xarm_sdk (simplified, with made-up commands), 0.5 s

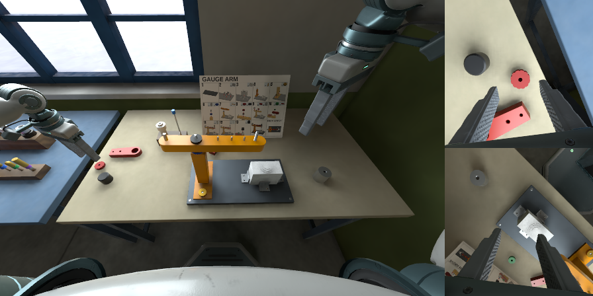R 429 -238 304, 0 -1 -100, -57 82 0, 57. L 495 549 78, -1 -1 -100, 29 96 -1, 66. Base. Head 0 50. Camera 131 2 565, 64 0 -77, 0 -100 0
right.set_servo_cartesian([429.5, -238.3, 304.4, -179.8, -0.2, -144.9])
right.set_gripper_position(375)
left.set_servo_cartesian([495.3, 548.6, 78.4, -179.4, -0.2, 163.2])
left.set_gripper_position(436)
base.move(0.0, 0.0, 0.0)
head.move(0.0, 49.9)

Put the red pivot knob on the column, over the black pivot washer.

right.set_servo_cartesian([429.4, -238.7, 304.4, -179.8, -0.2, -144.9])
left.set_servo_cartesian([495.1, 551.4, 77.1, -179.9, 0.1, 163.2])
base.move(-0.1, 0.0, 0.0)
